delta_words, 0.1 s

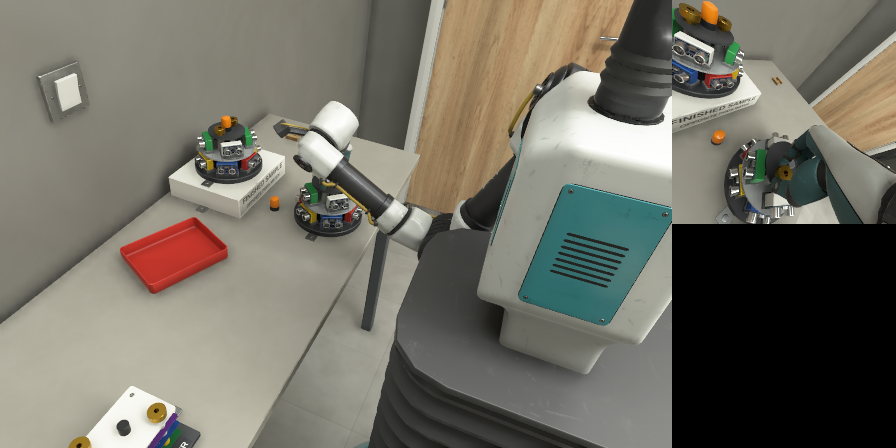R 18 618 925, 0 100 0, 4 0 100, 7, tips 15 31 125, 16 62 125, 7 45 63, -10 43 56, -22 42 51. Base. Camera 737, 5 63 78, 100 -7 0

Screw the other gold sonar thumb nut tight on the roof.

R right 1 ccw 4 open 3t500497500i500503500m500500500r500500500l500500500 B500500500
